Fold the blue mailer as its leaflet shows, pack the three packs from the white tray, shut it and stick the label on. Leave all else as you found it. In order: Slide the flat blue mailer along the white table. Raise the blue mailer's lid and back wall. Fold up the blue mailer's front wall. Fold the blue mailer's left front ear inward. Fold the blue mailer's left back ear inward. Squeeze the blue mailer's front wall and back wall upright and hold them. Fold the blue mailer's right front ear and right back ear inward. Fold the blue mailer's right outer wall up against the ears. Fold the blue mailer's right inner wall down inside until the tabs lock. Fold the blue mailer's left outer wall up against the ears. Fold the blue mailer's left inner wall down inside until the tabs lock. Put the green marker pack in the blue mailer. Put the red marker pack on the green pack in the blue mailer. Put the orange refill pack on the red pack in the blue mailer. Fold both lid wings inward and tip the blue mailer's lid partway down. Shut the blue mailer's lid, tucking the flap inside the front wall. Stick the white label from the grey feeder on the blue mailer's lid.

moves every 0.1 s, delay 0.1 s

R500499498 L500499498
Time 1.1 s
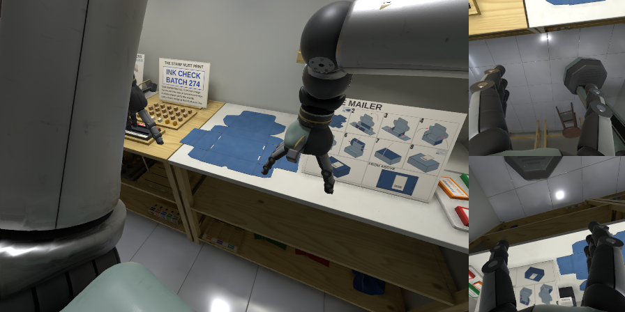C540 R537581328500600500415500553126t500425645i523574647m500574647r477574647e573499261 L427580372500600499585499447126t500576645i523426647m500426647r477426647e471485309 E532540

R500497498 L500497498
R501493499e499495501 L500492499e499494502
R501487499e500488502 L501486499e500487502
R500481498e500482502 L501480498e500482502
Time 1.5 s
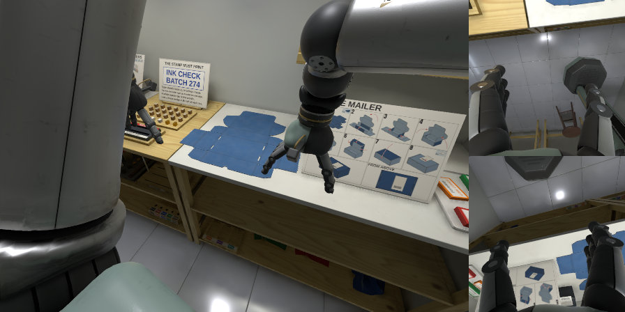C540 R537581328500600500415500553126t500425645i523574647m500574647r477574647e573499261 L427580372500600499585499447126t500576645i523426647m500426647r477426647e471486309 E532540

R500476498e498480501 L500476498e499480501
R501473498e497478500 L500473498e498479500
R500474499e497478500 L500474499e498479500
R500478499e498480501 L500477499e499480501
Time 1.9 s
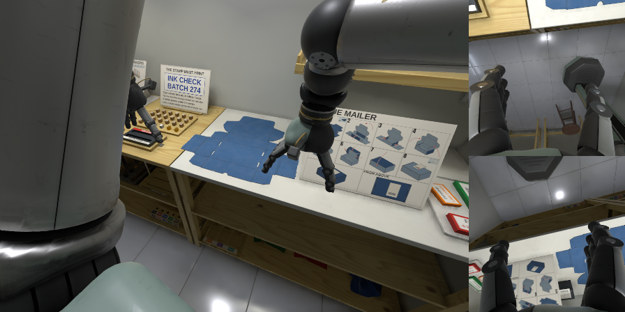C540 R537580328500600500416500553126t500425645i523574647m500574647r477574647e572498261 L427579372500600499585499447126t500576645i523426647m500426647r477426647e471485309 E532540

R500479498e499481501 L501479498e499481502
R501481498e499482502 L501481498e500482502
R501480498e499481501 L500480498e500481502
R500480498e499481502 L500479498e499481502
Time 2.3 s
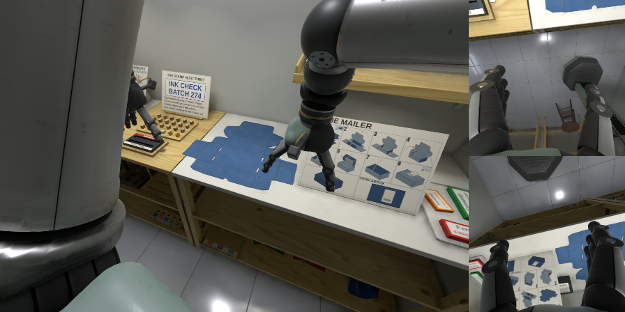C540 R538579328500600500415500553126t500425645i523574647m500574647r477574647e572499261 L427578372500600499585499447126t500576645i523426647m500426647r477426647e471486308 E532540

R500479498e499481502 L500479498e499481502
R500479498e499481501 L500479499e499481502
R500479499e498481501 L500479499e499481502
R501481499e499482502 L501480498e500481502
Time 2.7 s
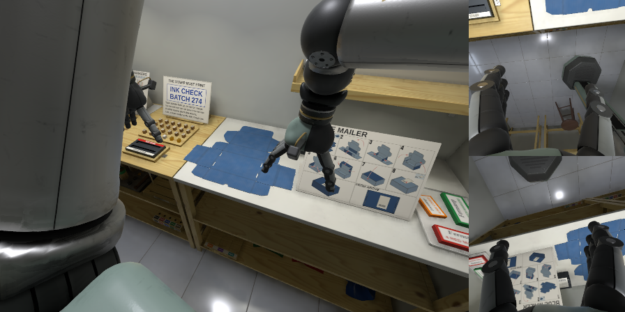C540 R537579328500600500415500553126t500425645i523574647m500574647r477574647e572498261 L427578372500600499585499447126t500576645i523426647m500426647r477426647e471485309 E532540

R501480498e499481502 L501480498e500481502
R500481498e500481502 L501481498e500481503
R500486498e501484503 L500485498e500484504
R500493498e500492503 L500492499e500491504
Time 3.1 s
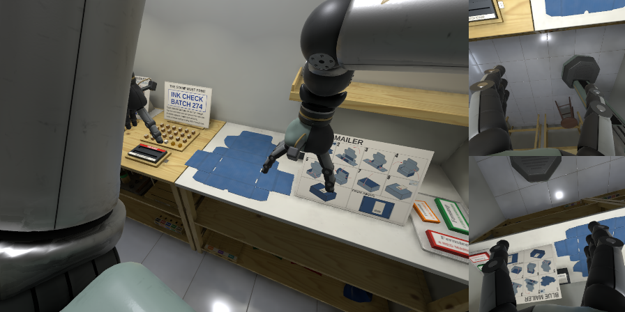C540 R537580328500600500415500553126t500425645i523574647m500574647r477574647e572499261 L427579372500600499585499447126t500576645i523426647m500426647r477426647e471486309 E532540

hold
hold
L500498498
hold
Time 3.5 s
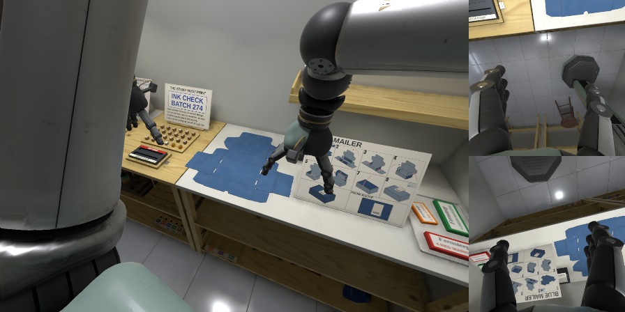C540 R537581328500600500415500553126t500425645i523574647m500574647r477574647e573499261 L427581372500600499585499447126t500576645i523426647m500426647r477426647e471486309 E532540

hold
B501503501
B503510504
B507521508
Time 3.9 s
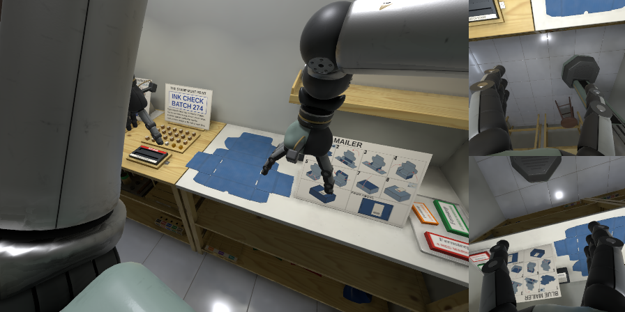C539 R537581328500600500415500553126t500425645i523574647m500574647r477574647e573499261 L427580372500600499585499447126t500576645i523426647m500426647r477426647e471486310 E532540

B510531511
B513540514
B515547517
B517553519
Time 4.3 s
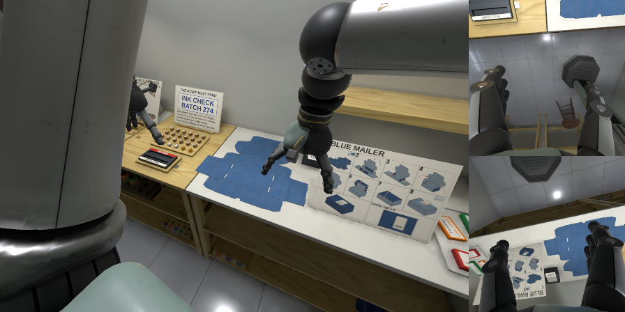C540 R537581328500600500415500553126t500425645i523574647m500574647r477574647e574499259 L426580372500600499585499447126t500576645i523426647m500426647r477426647e473486308 E532540

B517556520
B517558521
B518558522
B517555521
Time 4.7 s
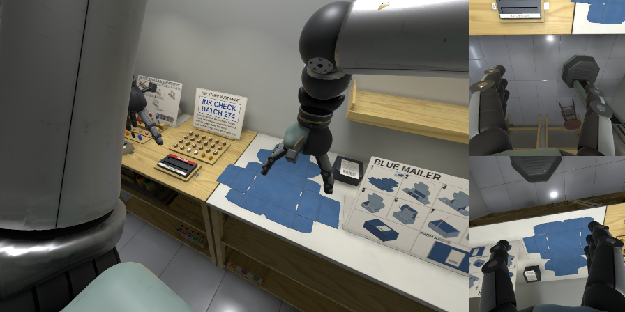C540 R537581328500600500415500553126t500425645i523574647m500574647r477574647e572499261 L426580372500600499585499447126t500576645i523426647m500426647r477426647e470486309 E532540

B516551519
B514545516
B512537513
B509529511
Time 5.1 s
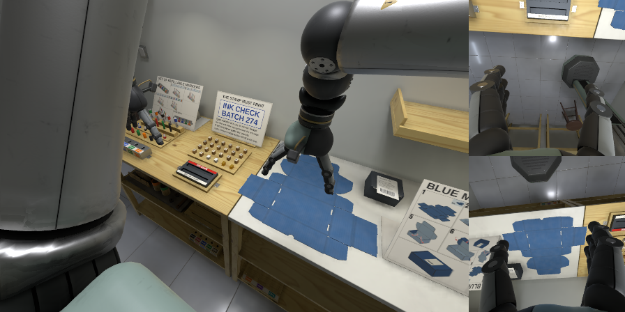C540 R538581327500600500415500553126t500425645i523574647m500574647r477574647e576498258 L427581371501600499585499447126t500576645i523426647m500426647r477426647e474485306 E532540

B506519507
B503509504
R502499497
hold
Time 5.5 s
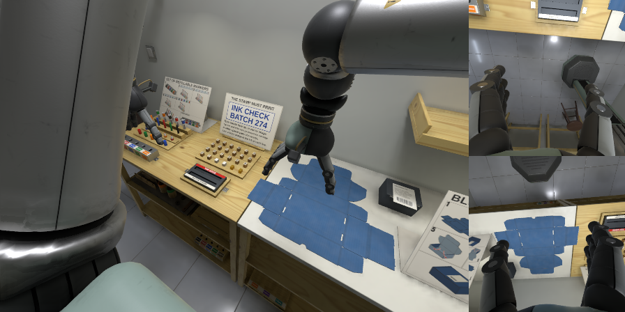C540 R538581327500600500415500553126t500425645i523574647m500574647r477574647e575498260 L427580371501600499585499447126t500576645i523426647m500426647r477426647e473485308 E532540

hold
hold
hold
L499500500 E496502
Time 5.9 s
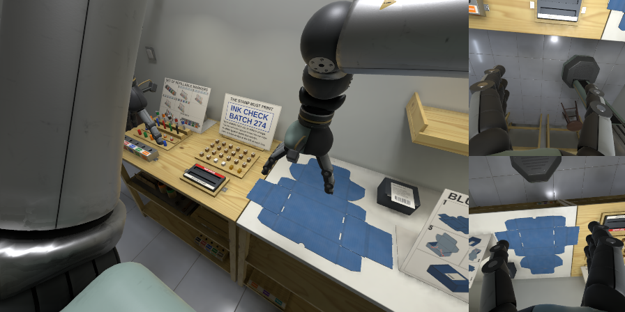C540 R537581328500600500415500553126t500425645i523574647m500574647r477574647e572499261 L427580372500600499585499447126t500576645i523426647m500426647r477426647e471485310 E532540

R501499498 E476512
E446527
E416541
E401549
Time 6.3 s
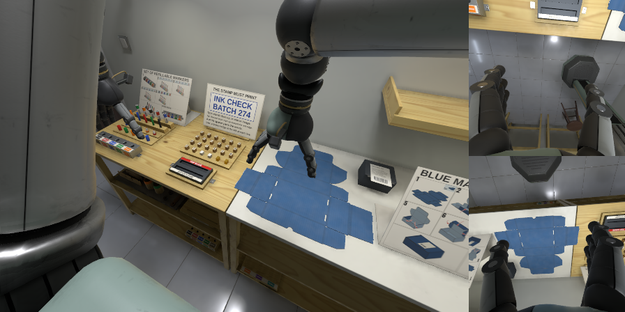C543 R524580333500600500409500542126t500425645i523574647m500574647r477574647e568497271 L408579361500600499591499459126t500576645i523426647m500426647r477426647e460484305 E524543

E405547
E429535
hold
hold
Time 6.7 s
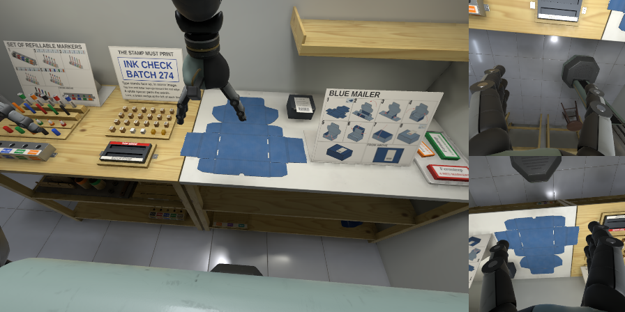C554 R483576337500600500400500505126t500425645i523574647m500574647r477574647e547493296 L365575321501600499600499496126t500576645i523426647m500426647r477426647e434480288 E503554

hold
hold
hold
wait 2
L501499498
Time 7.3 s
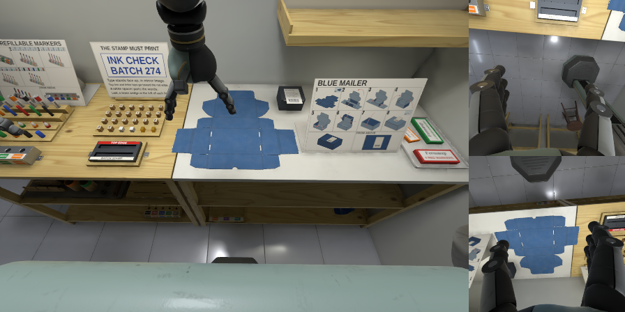C555 R479575337500600500400500501126t500425645i523574647m500574647r477574647e544493298 L362575316501600499600499500126t500576645i523426647m500426647r477426647e432480286 E501555

L501499497
L500500496499500501500
L498501495497500501500
L497502494496500501500
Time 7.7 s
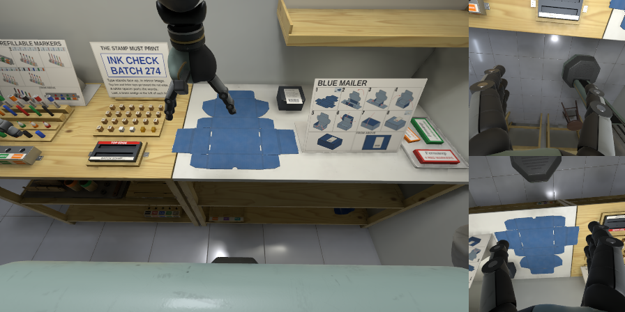C555 R479575337500600500400500501126t500425645i523574647m500574647r477574647e544493298 L362575315500600498600500500126t500576645i523426647m500426647r477426647e433480286 E501555

L496503492496500502500
L495504489495500503500
L494503488494499503500
L493503487493499503500
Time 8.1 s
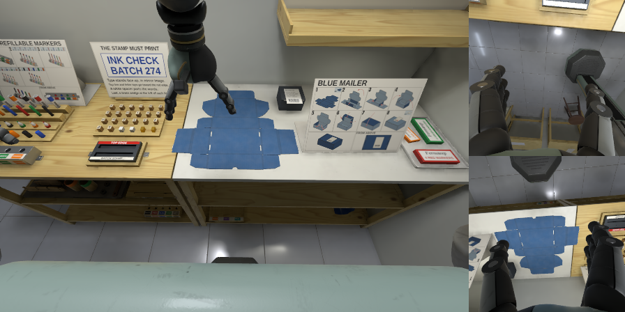C555 R479575337500600500400500501126t500425645i523574647m500574647r477574647e544493298 L359577312497600491600503500126t500576645i523426647m500426647r477426647e433482289 E501555

L492504485492500503500
L492504484491500503500
L491503482490500504500
L490502480489500504500
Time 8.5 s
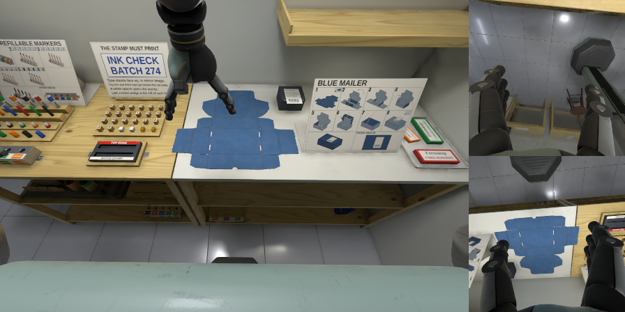C555 R479575337500600500400500501126t500425645i523574647m500574647r477574647e544493298 L355579305493597478600507500126t500576645i523426647m500426647r477426647e434487295 E501555

L490501479488499505500
L490500479487500505500
L490499479486500505500
L490497479485500505500
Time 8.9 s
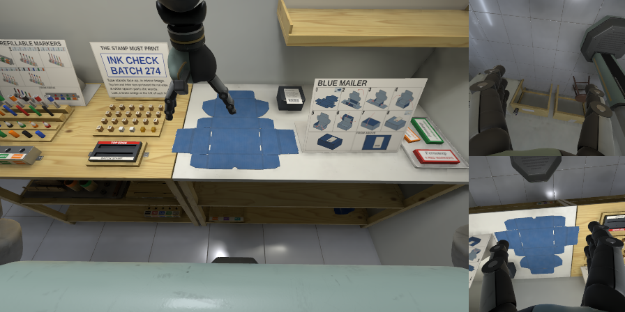C555 R479575337500600500400500501126t500425645i523574647m500574647r477574647e544493298 L350579296487591460599514498126t500576645i523426647m500426647r477426647e436494302 E501555

L490495478485500505500
L490493478484500506500
L492491479483499506500
L493488480482499506500
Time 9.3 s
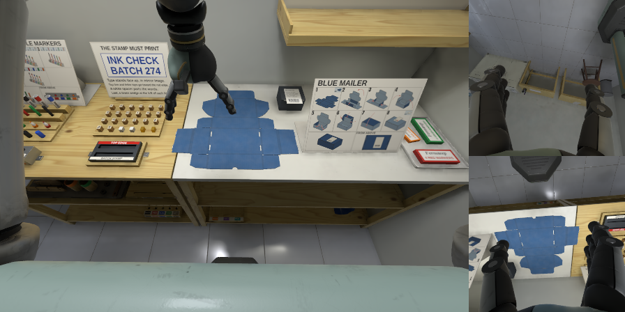C555 R479575337500600500400500501126t500425645i523574647m500574647r477574647e544493298 L345577287481580443598519495126t500576645i523426647m500426647r477426647e439505310 E501555

L494486482482500506500
L495485483482500506500
L496483486481500506500
L497481490480500507500
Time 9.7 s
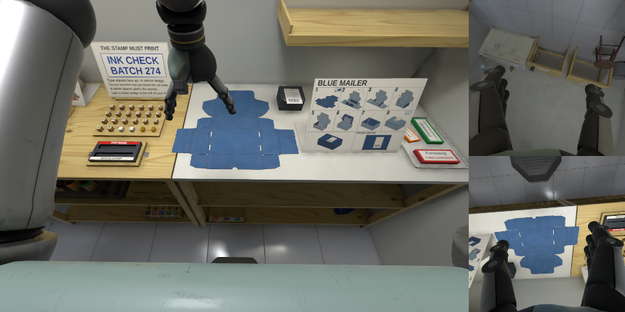C555 R479575337500600500400500501126t500425645i523574647m500574647r477574647e544493298 L341570278475556421596526488126t500576645i523426647m500426647r477426647e442521317 E501555

L496478495480500508500
L495475502480501509500
L493472511479503512500
L491469522478505515500
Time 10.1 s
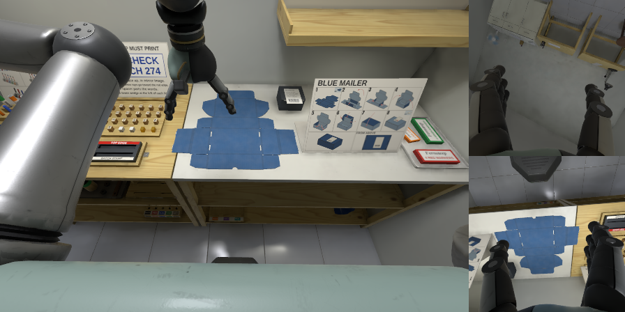C555 R479575337500600500400500501126t500425645i523574647m500574647r477574647e544493298 L339559278469527409592534478126t500576645i523426647m500426647r477426647e444539321 E501555

L489467537479508518500e501549499
L489467552479511523500e499548497
L492471564481515527500e495550494
L497477572484519532500e492552490
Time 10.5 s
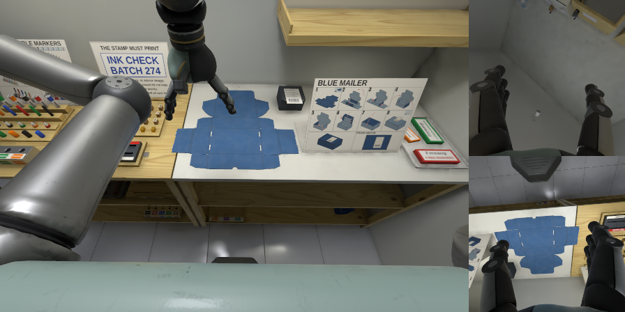C555 R479575337500600500400500501126t500425645i523574647m500574647r477574647e544493298 L333544297455486412574549454126t500576645i523426647m500426647r477426647e445560321 E501555

L504487569488522534500e490550487
L509496561491525535500
L513503552494529536500
L516509544497533536500
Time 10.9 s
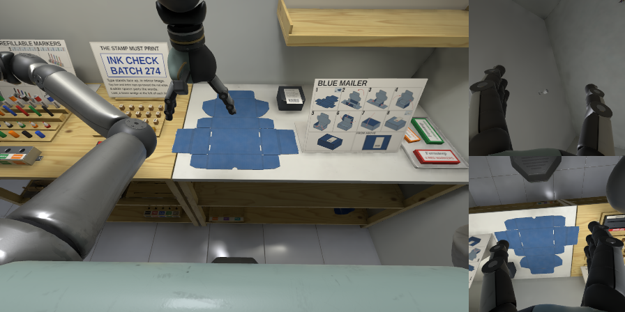C555 R479576336500600500400500501126t500425645i523574647m500574647r477574647e544493298 L335540327446446435523565427126t500576645i523426647m500426647r477426647e441582315 E501555

L518514540499537534500
L520517535499540530500
L524520532499543528500e484543467
L526518529499544526500e482539466
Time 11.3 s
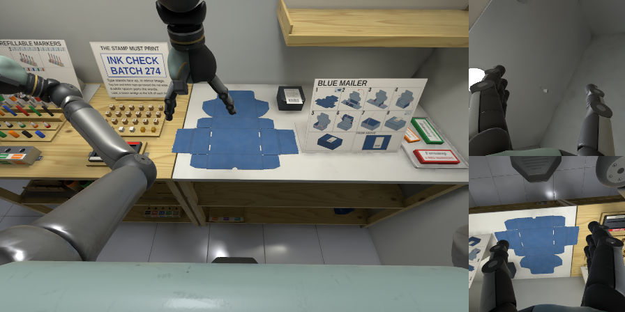C555 R479576336500600500400500501126t500425645i523574647m500574647r477574647e544493298 L343546346451419467450557435126t500576645i523426647m500426647r477426647e437602305 E501555

L528513526499545523500e480531468
L530507523499546520500e479524470
L535501521498548519500
L539496518497548518500
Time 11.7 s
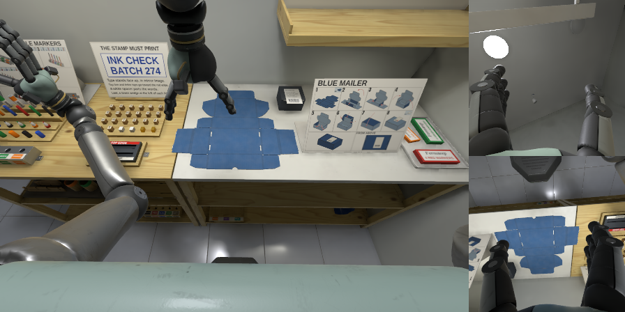C555 R479575337500600500400500501126t500425645i523574647m500574647r477574647e544493298 L356551359469405497406531487126t500576645i523426647m500426647r477426647e430616290 E501555

L545493517495550518500e471511475
L551491515493551517500e468508476
L556492513490551516500e467504478
L562496512486550516500e464500479
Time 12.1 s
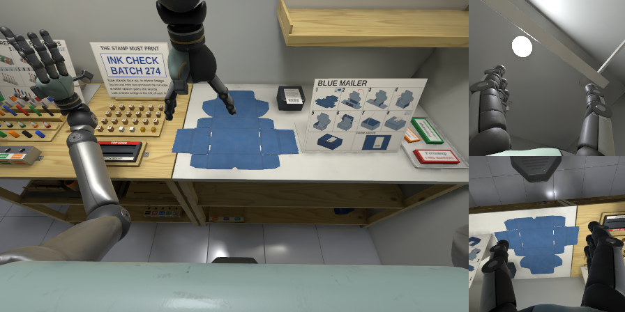C555 R479575337500600500400500501126t500425645i523574647m500574647r477574647e544493298 L378549368501402519419510557126t500576645i523426647m500426647r477426647e419622279 E501555

L569505513480549517500e458494478
L568517514477539519500e454488480
L554528517480520521500e454482486
L535532523488501523500e459477496
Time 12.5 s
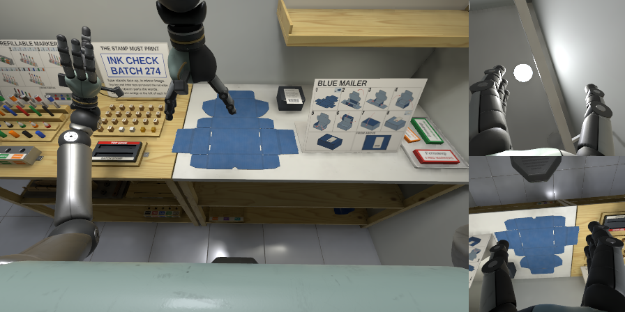C555 R479575337500600500400500501126t500425645i523574647m500574647r477574647e544493298 L407555375542416534465519592126t500576645i523426647m500426647r477426647e403621270 E501555

L522530531495490523500e468474507
L522525535497490520500e478474517
L531523534493498515500e489476522
L543523530486508511500e496478525
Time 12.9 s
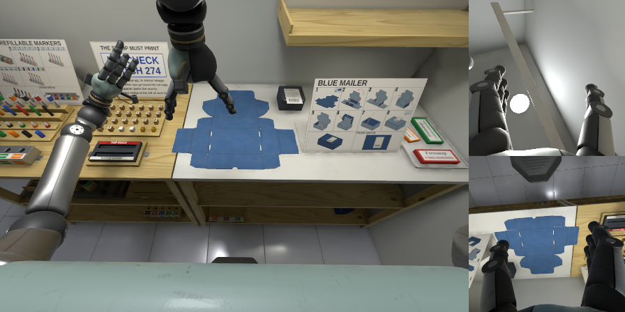C555 R479575337500600500400500501126t500425645i523574647m500574647r477574647e545493298 L419570389561435546452516586126t500576645i523426647m500426647r477426647e390611271 E501555

L552525526478515507500e500480526
L554526520474517505500e502482525
L554528514472518505500e503480525
L549530510471517506500e503478524
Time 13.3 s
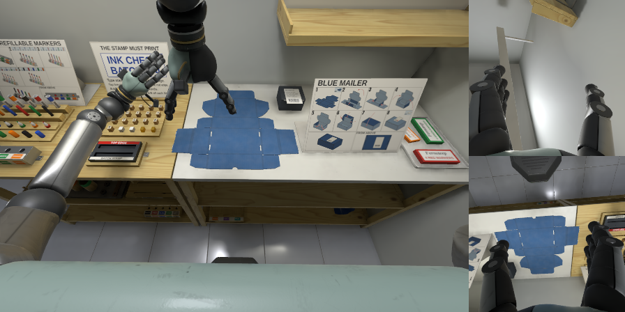C555 R479575337500600500400500501126t500425645i523574647m500574647r477574647e544493298 L441582400577458548468540586126t500576645i523426647m500426647r477426647e389603281 E501555

L542532506471514507500e503479523
L534531503473511508500e503480520
L527530501474509509500e503478519
L518527499475507510500e502478518
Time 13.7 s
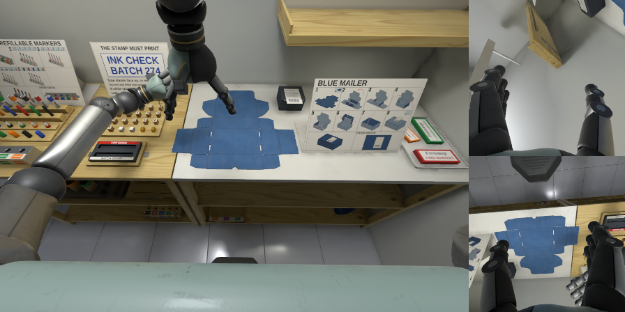C555 R479575337500600500400500501126t500425645i523574647m500574647r477574647e544493298 L458598403589486544478571567126t500576645i523426647m500426647r477426647e390594290 E501555

L511525497476505510500e500477516
L503522497477503511500e499475513
L495518496479500511500e496476511
L488514495480499511500e496475509
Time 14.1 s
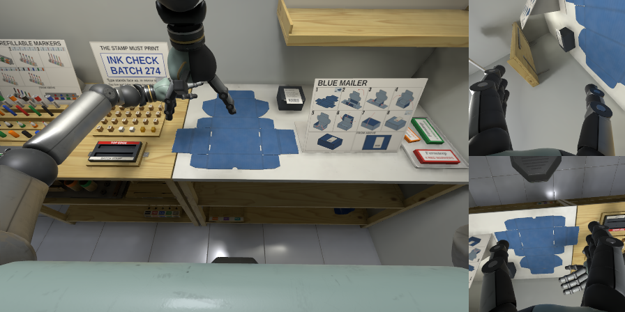C555 R479575336500600500400500501126t500425645i523574647m500574647r477574647e544493298 L461609403592511539471586542126t500576645i523426647m500426647r477426647e390585296 E501555

L483511494481497510500e494476507
L480507495483496510500e494476505
L477505494484495509500e494478504
L476502494486494508500e493480502
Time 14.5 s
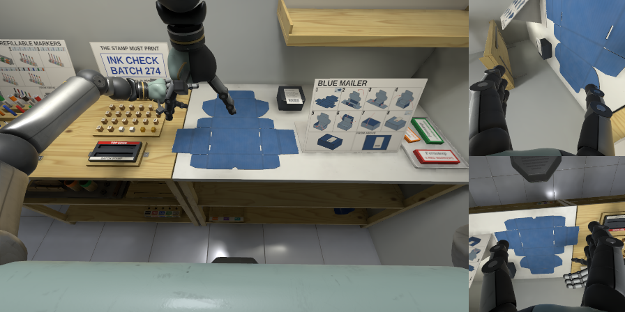C555 R479575336500600500400500501126t500425645i523574647m500574647r477574647e544493298 L452615401585538535455589512126t500576645i523426647m500426647r477426647e386575298 E501555

L477501494487494507500e495482501
L477500494488494506500e496483501
L478500493490494506500e495484500
L479499493491494505500
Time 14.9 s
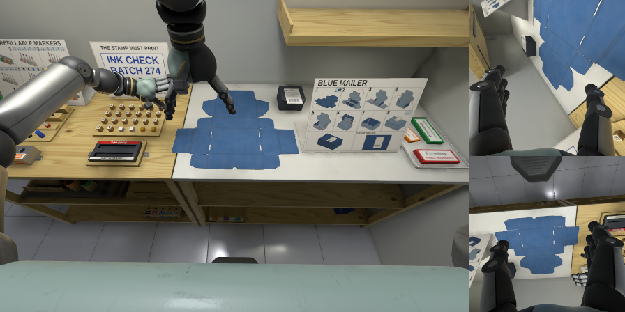C555 R479575336500600500400500501126t500425645i523574647m500574647r477574647e545493298 L441617398578553534447584490126t500576645i523426647m500426647r477426647e382567297 E501555

L482498494493495504500
L484499494494495504500
L487499495495496503500e498491500
L490498496496497502500
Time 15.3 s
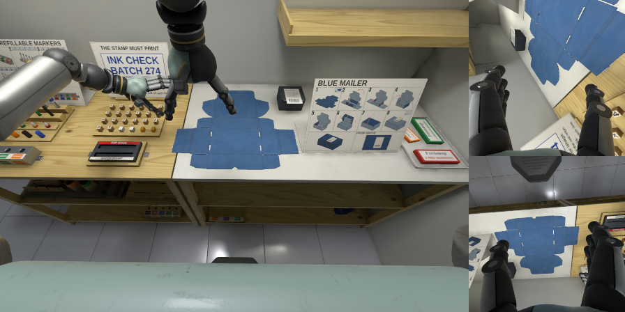C555 R479575336500600500400500501126t500425645i523574647m500574647r477574647e545493298 L433617396571561534443579477126t500576645i523426647m500426647r477426647e379563295 E501555

L493498497497497502500
L496499497
L499499497499499501500
L500499498
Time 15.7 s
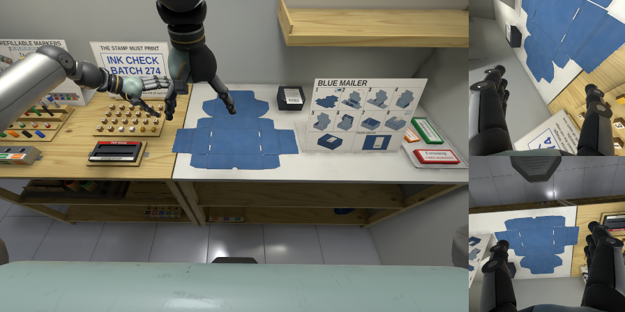C555 R479575336500600500400500501126t500425645i523574647m500574647r477574647e545493298 L429617395569564534442577472126t500576645i523426647m500426647r477426647e378561294 E501555

hold
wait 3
L502498498
L503497497
hold
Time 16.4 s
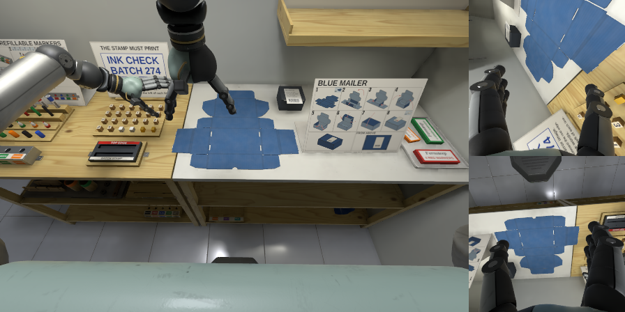C555 R479575336500600500400500501126t500425645i523574647m500574647r477574647e545493298 L430617395568564534442576471126t500576645i523426647m500426647r477426647e378561294 E501555

hold
hold
R501512515501499503500 L504502500t500497500i500503500m500503500r500503500
R500526530502499505500 L506505501500500499500t500493500i500507500m500507500r500507500
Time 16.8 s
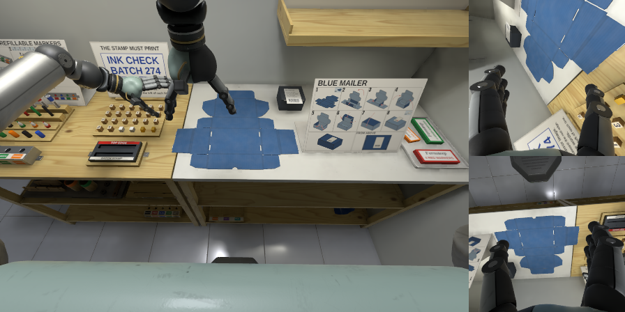C555 R479575337500600500400500501126t500425645i523574647m500574647r477574647e545493298 L430617395568564534442576471126t500576645i523426647m500426647r477426647e378560294 E501555

R502533536502499505500 L506507503t500490500i500510500m500510500r500510500
R503534534502499505500 L505507503t500489500i500510500m500510500r500510500
R505534530503499504500 L505506502t500490500i500510500m500510500r500510500
R508535527503499503500 L506505501t500492500i500510500m500510500r500510500
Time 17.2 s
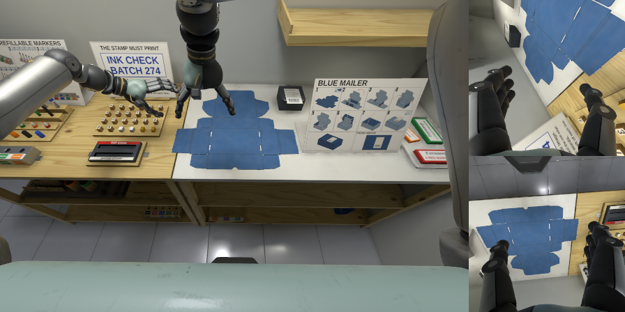C555 R480591353492600502400492500126t500425645i523574647m500574647r477574647e546503305 L432620396569564534443577471109t500565645i523438647m500438647r477438647e379562295 E501555

R510536526503500503500 L506505502500499500500t500494500i500511500m500511500r500511500
R512538525503500502500e500524512 L505506502t500494500i500511500m500511500r500511500
R514539523503500501500 L505507503t500494500i500511500m500511500r500511500
R514538521503501500500 L505507502t500493499i500511500m500511500r500511500
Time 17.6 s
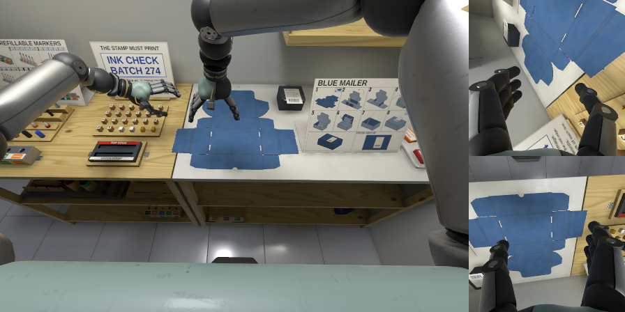C555 R484608365490599506401490499126t500425645i523574647m500574647r477574647e547513312 L434623398569564534443577471089t500557646i523450647m500450647r477450647e381564297 E501555

R516541518503501500500 L505506502t500492499i500510500m500510500r500510500
R518541516503501499500 L505506502500500500500t500491500i500505500m500505500r500505500
R519540514503501498500 L505506502t500490500i500504500m500504500r500504500
R519541512 L504506502t500490500
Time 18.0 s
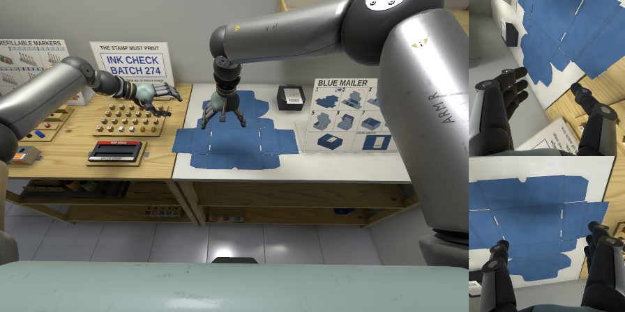C555 R490624373491599509400491500126t500425645i523574647m500574647r477574647e548524316 L435626400569564534443577470072t500550645i523460647m500460647r477460647e384565299 E501555

R521542510502501498500e502535508 L504506502500501500500t500494499i500505499m500505499r500505499
R522540509503501497500e503538507 L505506502t500502500i500501500m500501500r500501500
R524541507503501496500e502537505 L505507502501501501500t500501500
R523537504502500496500e503534504 L504507501t500497500
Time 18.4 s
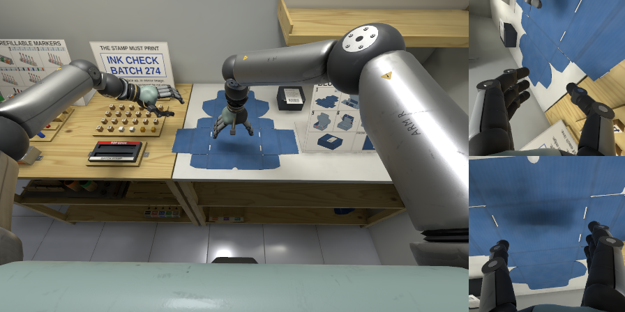C555 R500645379495599513400495501126t500425645i523574647m500574647r477574647e549539319 L437630401569564533443577471062t500543645i523463646m500463646r477463646e387566301 E501555

R514523501 L503503500
hold
hold
hold
